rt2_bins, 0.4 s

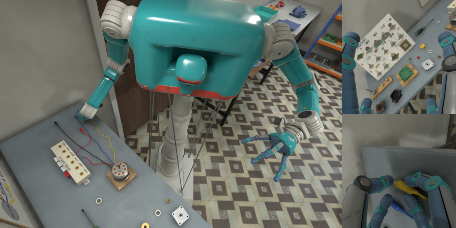R -25 -580 20, -45 -50 -74, 87 -7 -49, 25, tips 0 -20 123, 20 0 123, 0 19 123, -22 0 124. L 348 257 377, 54 -75 -37, -77 -63 15, 126, tips 0 73 123, 73 0 123, 0 -73 123, -73 0 123. Base. Camera 650 -57 896, -66 1 -76, -9 99 8

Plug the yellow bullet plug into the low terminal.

0 128 128 125 128 128 128 225 128 134 128 127 128 128 128 128 128 133 128 128 128 128 128 128 128 128 0 128 128 128 128 128 128 128 128 128 128 128 128 128 128 128
